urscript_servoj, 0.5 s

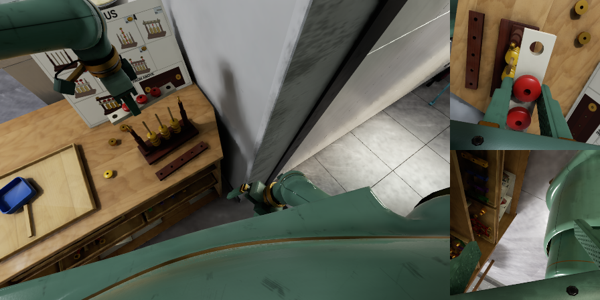R joints -15 29 -27 116 60 -70 85, 238 -107 677, 9 56 -82, -63 -61 -48, 110. L joints 103 30 -104 93 121 -93 24, 514 138 935, 0 0 -100, 91 41 -1, 29. Torso joints 308. Camera 139 -16 1323, 44 -11 -89, -25 -97 0
servoj([-0.2571, 0.5011, -0.4735, 2.0159, 1.0511, -1.2135, 1.4821]) # right
rq_move(0) # right
servoj([1.7896, 0.5248, -1.8108, 1.6198, 2.1190, -1.6313, 0.4230]) # left
rq_move(188) # left
set_torso([0.308])

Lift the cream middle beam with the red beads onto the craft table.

servoj([1.7787, 0.5411, -1.7986, 1.5570, 2.1241, -1.6441, 0.3527]) # left
rq_move(254) # left
